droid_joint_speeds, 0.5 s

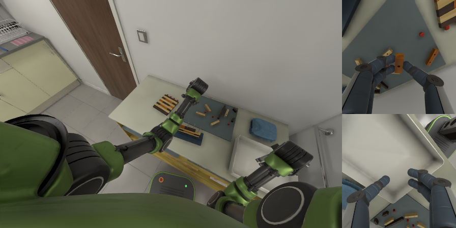R joints 38 -7 140 -12 -95 -167, 330 -447 156, 0 0 -100, -54 84 0, 35, tips 0 -27 146, 12 25 147, -12 25 147. L joints -27 33 82 -29 -85 -123, 663 -35 144, 9 -15 -98, 85 52 0, 11, tips 0 14 146, 12 -14 147, -12 -14 147. Torso joints 678. Base. Camera 102 13 800, 53 12 -84, 21 -98 0

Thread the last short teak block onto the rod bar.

[0.00, 0.00, 0.00, 0.00, 0.00, 0.00, 0.72, 0.000, 0.000, 0.000, 0.000, 0.000, 0.000, 0.000, 0.000, 0.000, -0.24, -0.26, 0.83, 0.26, -0.36, -0.58, 1.00, 0.000, 0.000, 0.000, 0.000, 0.000, 0.000, 0.000, 0.000, 0.000, 0.000, 0.000, 0.000, 0.000]
